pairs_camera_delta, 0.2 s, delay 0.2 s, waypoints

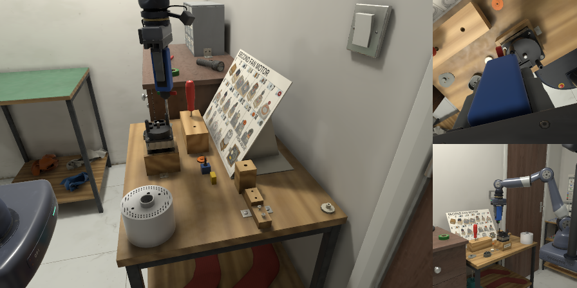R -142 -187 732, 2 87 50, -6 50 -86, 42. Base. Camera 468, -1 -87 -50

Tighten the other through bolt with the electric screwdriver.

position x=+0 y=+6 z=+4 rotation rx=+0.0 ry=+0.4 rz=+0.2 grip=-10 | base forward=+0 left=+0 turn_left=+0.0
